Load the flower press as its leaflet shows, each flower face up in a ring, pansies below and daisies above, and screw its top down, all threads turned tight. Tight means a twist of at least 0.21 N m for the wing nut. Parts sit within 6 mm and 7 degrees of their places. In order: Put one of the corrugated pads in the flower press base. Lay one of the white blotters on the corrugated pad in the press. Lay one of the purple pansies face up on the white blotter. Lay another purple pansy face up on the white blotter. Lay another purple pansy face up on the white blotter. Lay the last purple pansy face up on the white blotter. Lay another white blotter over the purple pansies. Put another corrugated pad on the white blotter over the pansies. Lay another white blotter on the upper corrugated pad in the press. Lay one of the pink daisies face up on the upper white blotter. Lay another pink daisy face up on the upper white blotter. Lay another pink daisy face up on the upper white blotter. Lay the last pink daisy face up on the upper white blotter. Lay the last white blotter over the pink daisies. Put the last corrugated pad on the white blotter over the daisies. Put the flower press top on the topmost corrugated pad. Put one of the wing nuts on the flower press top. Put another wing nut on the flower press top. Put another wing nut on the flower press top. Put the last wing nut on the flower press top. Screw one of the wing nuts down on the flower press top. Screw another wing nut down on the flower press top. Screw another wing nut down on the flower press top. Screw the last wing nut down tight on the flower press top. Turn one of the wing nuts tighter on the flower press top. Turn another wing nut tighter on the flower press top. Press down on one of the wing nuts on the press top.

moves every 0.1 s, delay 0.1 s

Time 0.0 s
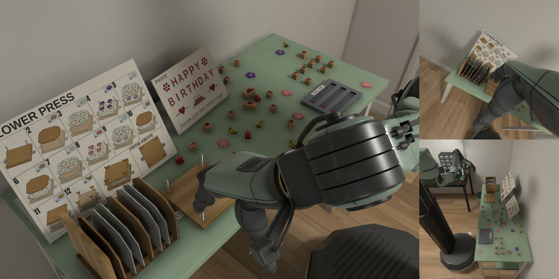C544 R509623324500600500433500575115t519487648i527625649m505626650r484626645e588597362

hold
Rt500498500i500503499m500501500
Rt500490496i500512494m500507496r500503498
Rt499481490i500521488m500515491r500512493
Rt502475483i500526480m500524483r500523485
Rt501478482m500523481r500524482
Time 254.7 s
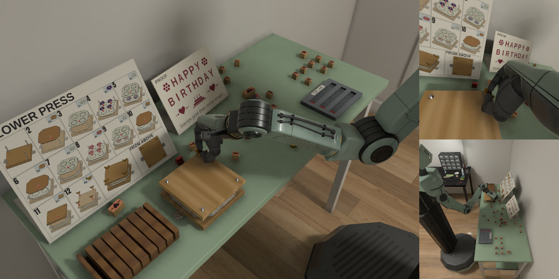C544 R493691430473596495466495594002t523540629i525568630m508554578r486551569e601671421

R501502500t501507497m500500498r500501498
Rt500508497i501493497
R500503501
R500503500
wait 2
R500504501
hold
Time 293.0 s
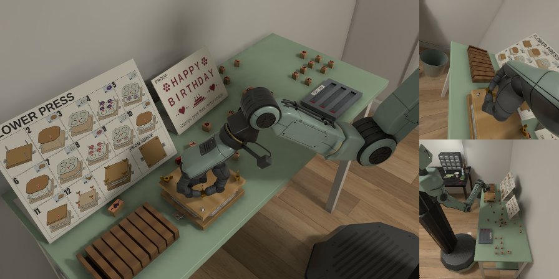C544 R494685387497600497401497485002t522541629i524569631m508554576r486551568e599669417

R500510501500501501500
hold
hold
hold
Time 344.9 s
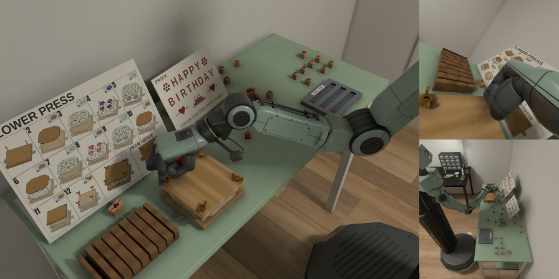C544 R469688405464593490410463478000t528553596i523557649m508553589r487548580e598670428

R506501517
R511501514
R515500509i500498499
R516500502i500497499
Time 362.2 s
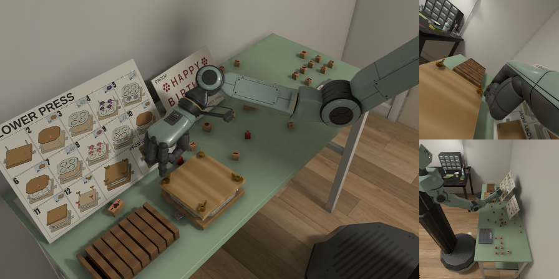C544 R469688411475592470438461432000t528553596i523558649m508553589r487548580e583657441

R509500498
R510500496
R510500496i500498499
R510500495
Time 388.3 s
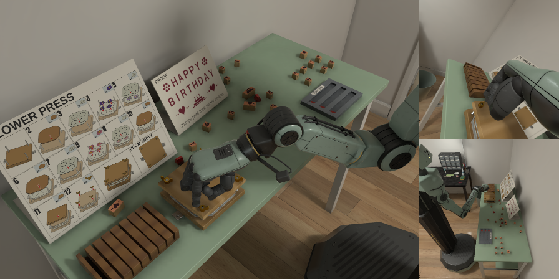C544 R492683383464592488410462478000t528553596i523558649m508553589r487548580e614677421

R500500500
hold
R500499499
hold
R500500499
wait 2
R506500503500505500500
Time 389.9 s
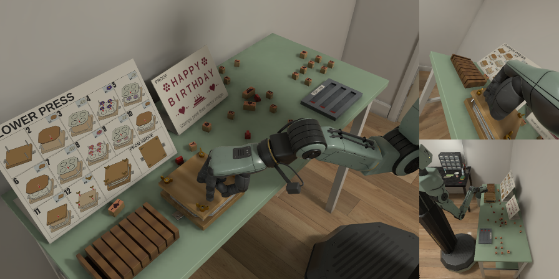C544 R500684388462593499408462505000t528553596i523558649m508553589r487548580e622680420

R500510500
R500505497
R500501494
R499499492
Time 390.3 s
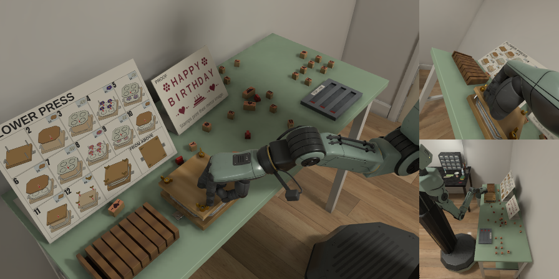C544 R500688387462593499407462505000t528553596i523558649m508553589r487548580e623681420

R497500492
R497500491
R497500488
R498499489499500500500
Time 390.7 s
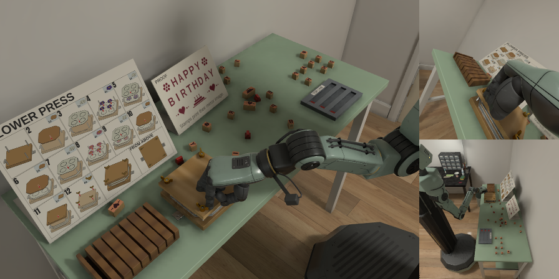C544 R500688385462593500407462505000t528553596i524556648m508553589r487548580e622680419

hold
R498499493i499502501
hold
Ri499504501
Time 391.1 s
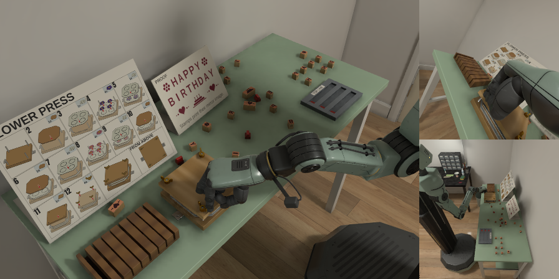C544 R500688383463593500407463506000t528553596i524555648m508553589r487548580e622680418

R498499495500503500500i499504501
R497499494500511500500i499505502
R496499493500517500500
R496499493499519500500i499506502
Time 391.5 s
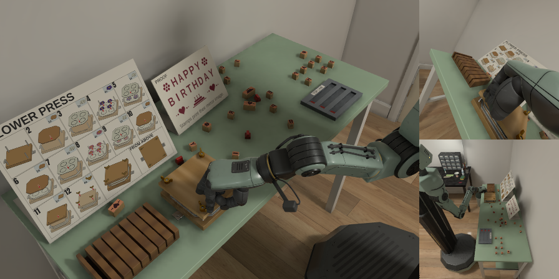C544 R499688383463593503408463513000t528552597i524555648m508553589r487548580e621679416

R495499493499519500500i499506502
R495499493500518500500i499508502
R495499494500514500500i499507502
Ri499506502
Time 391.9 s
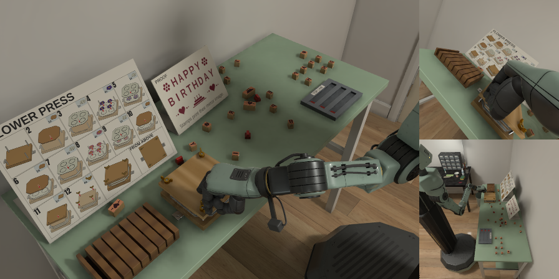C544 R499688382466593512415464538000t528553596i524554648m508553589r487548580e615676408

Ri498508503
R497500498500500500500
Ri499506502
Ri499506502
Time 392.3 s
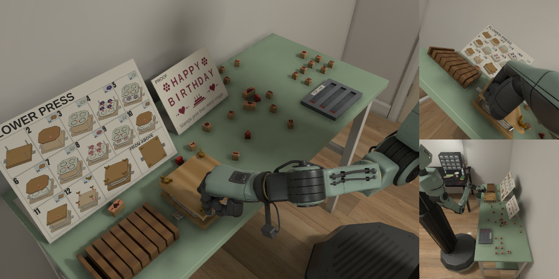C544 R499688381467593515418464544000t528553596i524555648m508553589r487548580e613674406

R499499499i499506502
R504499502i499507502
R506499503500503500500
R505500502500510500500i499507502
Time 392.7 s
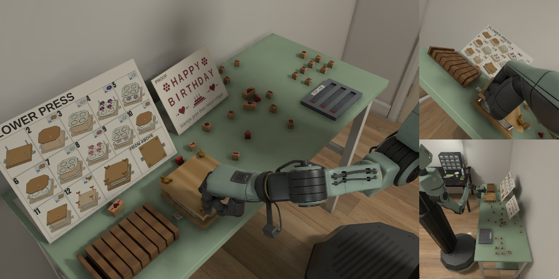C544 R500688381467593515418464544000t528553596i523560649m508553589r487548580e614675407

R502500499500514500500i500497500
R500500498500515499500
R499500499500516499500
R500500499500516499500
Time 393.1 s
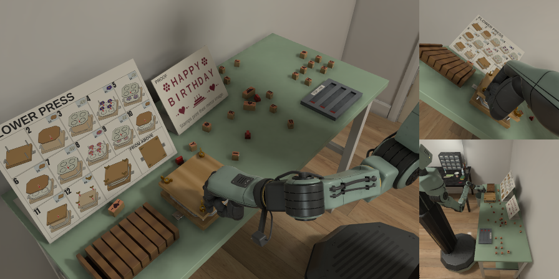C544 R501688382471593521429464560000t528553596i523559649m508553589r487548580e611672402

R500499498500512499500
R497499497
R494500498
R493500498
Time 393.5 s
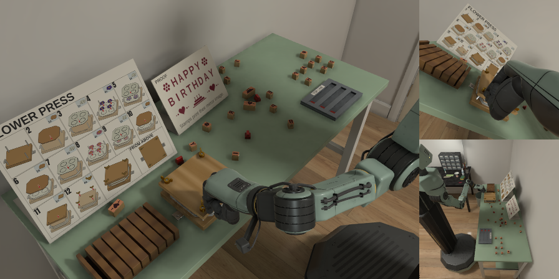C544 R500688381475594525437465570000t528553596i523558649m508553589r487548580e605667397

R492499498500500500500
R490499497
R490500495
R491500494
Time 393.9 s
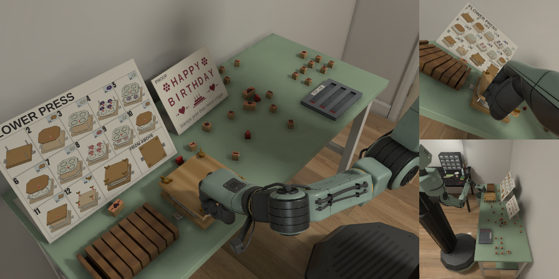C544 R498688381476594525438465570000t528553596i524554648m508553589r487548580e603665396

hold
hold
R499500496
R506499498i499504502
R508494501
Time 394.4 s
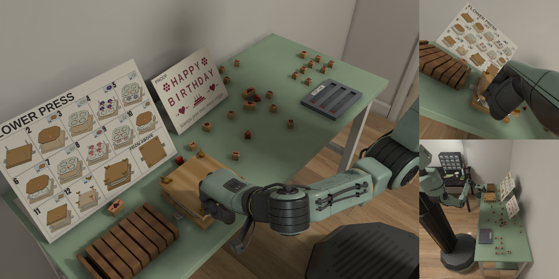C544 R499688380475594525438465570000t528553596i523557649m508553589r487548580e604666396

R507489505
R505484508500498500500i500499500
R506484511500496500500
R514489520500494500500
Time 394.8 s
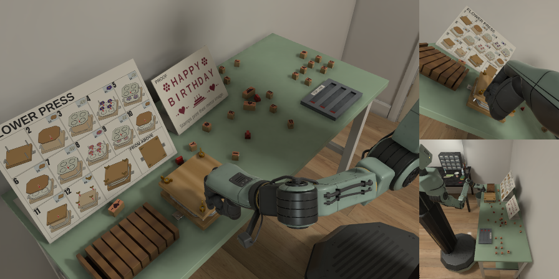C544 R501682383474594524436465568000t528553596i523558649m508553589r487548580e606668399

R522495532500492500500
R528498540500491501500
R530499544501490501500
R528501541501490500500
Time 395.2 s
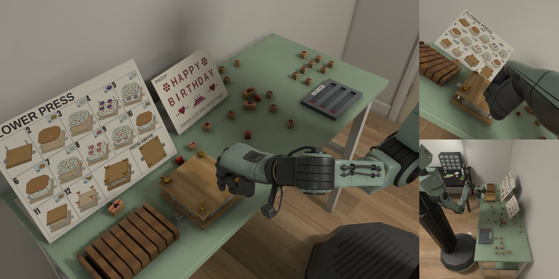C544 R511680397470593520428464560000t528553596i523558649m508553589r487548580e620678412

R525501536500491500500
R518503526500493500500
R510506514501495500500
R504506505
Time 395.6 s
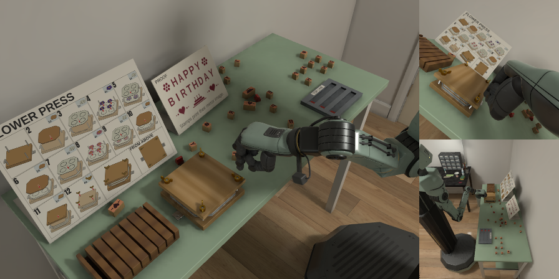C544 R520681410468593516421464550000t528553596i523558649m508553589r487548580e631683421

hold
R500501500500500500500
hold
hold
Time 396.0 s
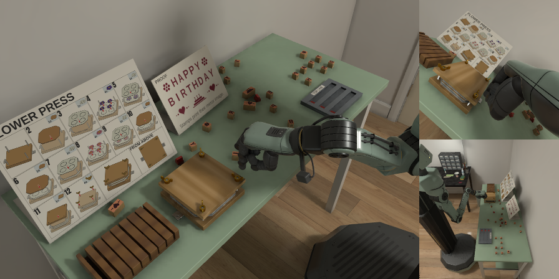C544 R521682411468593516420464548000t528553596i523558649m508553589r487548580e634683422

hold
R500506498
R501511498
R501513499
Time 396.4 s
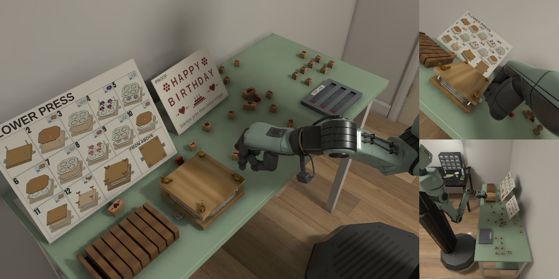C544 R521684411468593516420464548000t528553596i523558649m508553589r487548580e635683423

R501512499
R501508499
hold
hold
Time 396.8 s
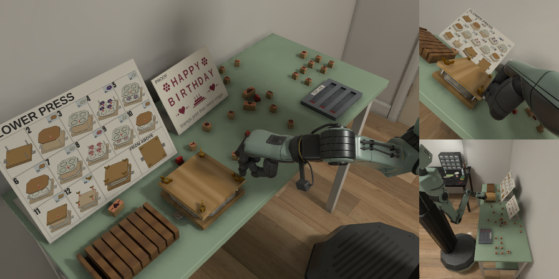C544 R522688410468593517420464548000t528553596i523558649m508553589r487548580e636684423

hold
R500500499
R501500497
R503500495
R503500495
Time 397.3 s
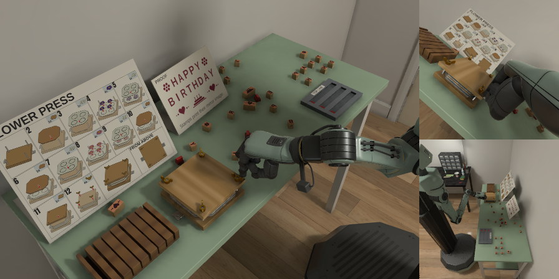C544 R522688409468593516420464548000t528553596i523558649m508553589r487548580e636684423

R502500495
R500500495
R500499495
R499499495i500499500
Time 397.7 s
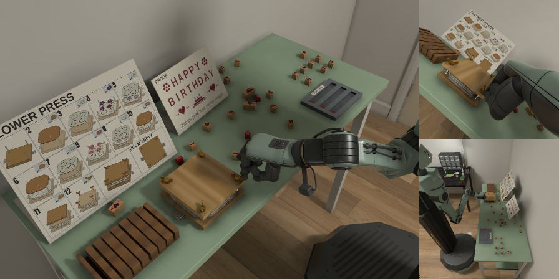C544 R523688407468593517420464548000t528553596i523558649m508553589r487548580e636684423

R498500494
R497500493
R496499494
R495499496
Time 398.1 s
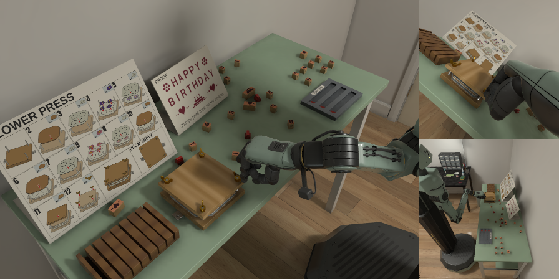C544 R522688405468593517420464548000t528553596i523557649m508553589r487548580e634683421

R495500497
R494500497
R493500497i500501500
R493500498
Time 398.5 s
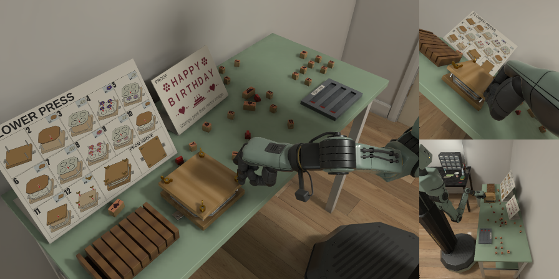C544 R520688404468593517420464548000t528553596i524555648m508553589r487548580e632683420

R493500499i500503501
R493500501
R493500502i499503501
R493500503i499504501
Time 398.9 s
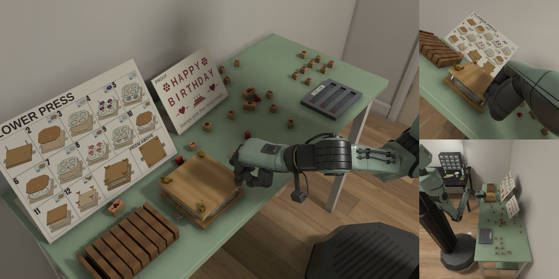C544 R517688403468593516420464548000t527552597i524554648m508553589r487548580e631682420

R493500504i499505502
R493500504
R493500504i499506502
R500501500500500500500
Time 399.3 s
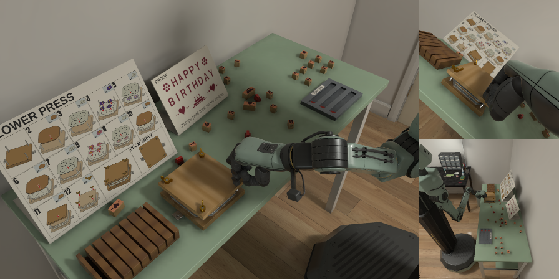C544 R516688404468593516420464548000t527552597i524551647m508553589r487548580e630682419

Ri498509503
Ri498508503
Ri498508503
Ri498510503
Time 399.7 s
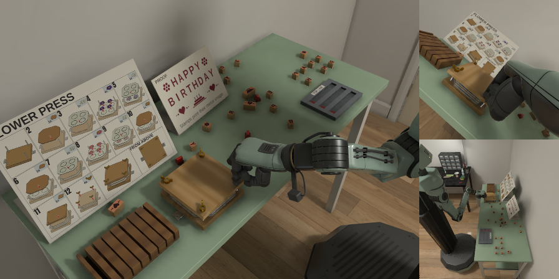C544 R516688403468593516420464548000t528552597i524554648m508553589r487548580e630682420

hold
R501500501i498511503
R505500500i498511503
R508497499i498510503
R508488500i498509502
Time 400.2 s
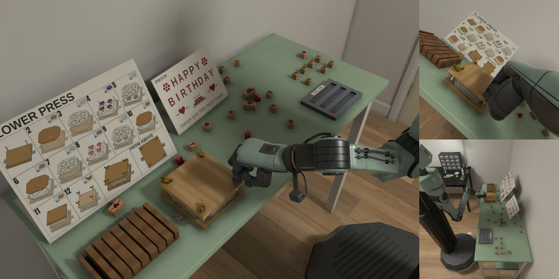C544 R518688403468593516420464548000t528553596i523560650m508553589r487548580e631683420

R504484502500498500500i500502501
R500490504500491500500i501497499
R499498506500486500500i501495499
R499500507500485500500
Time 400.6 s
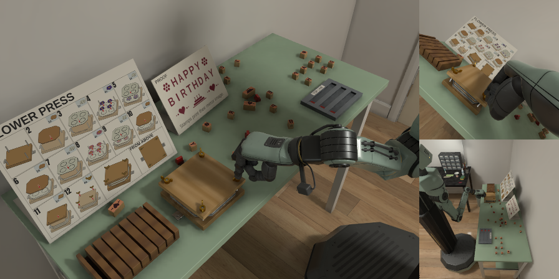C544 R519683404467593513416464541000t528553596i523561650m508553589r487548580e633683422

R499500508500485501500i500497499
R499500507500484501500
R498500506500484501500
R498500507499485501500
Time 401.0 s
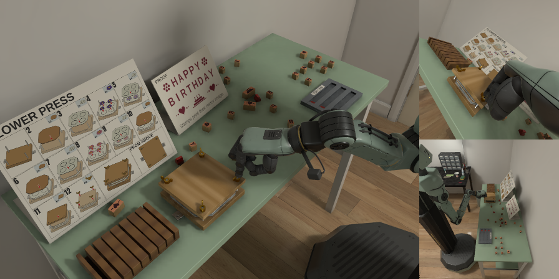C544 R518683406464593507410464522000t528553596i523557649m508553589r487548580e637684426

R499501507499485500500
R498500507500484500500
R498500507500484501500
R498500507499485501500
